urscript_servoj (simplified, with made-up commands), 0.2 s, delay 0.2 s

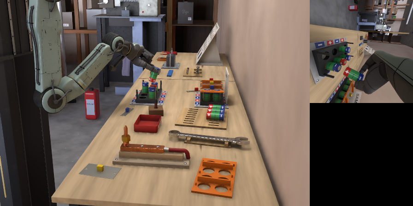R joints -60 -10 139 10 -65 -75, 305 421 167, 72 40 -57, -46 88 4, 14, tips 21 33 149, 21 78 150, 8 54 76, -14 51 67. Torso joints 664. Base. Camera 916 -1054 513, -36 88 -31, 92 38 0
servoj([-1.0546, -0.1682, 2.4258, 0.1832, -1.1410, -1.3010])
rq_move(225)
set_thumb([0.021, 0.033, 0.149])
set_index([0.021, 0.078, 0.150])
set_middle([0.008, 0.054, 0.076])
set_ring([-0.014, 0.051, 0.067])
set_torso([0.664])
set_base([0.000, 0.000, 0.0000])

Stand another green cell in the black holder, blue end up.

servoj([-1.2847, -0.3382, 2.4382, -0.0936, -0.8548, -1.2202])
rq_move(255)
set_thumb([0.023, 0.054, 0.143])
set_index([0.024, 0.057, 0.144])
set_middle([0.008, 0.053, 0.076])
set_ring([-0.013, 0.051, 0.068])
set_base([0.000, 0.000, -0.0001])
